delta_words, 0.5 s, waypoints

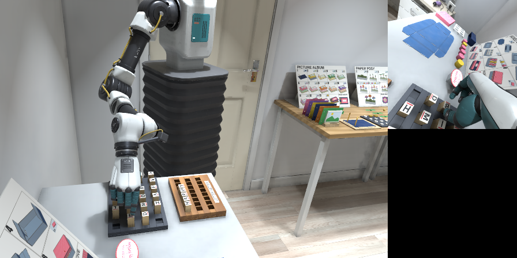R -130 517 605, 0 100 -4, 20 -4 -98, 11, tips 15 28 124, 15 66 125, 6 43 74, -10 40 66, -21 39 59. Base. Camera 578, 3 41 91, 100 -7 0

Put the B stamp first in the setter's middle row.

R left 5 down 6 near 6 ccw 3 close 1t500500500i500499499m500500500r500500499l500500500 B500500500
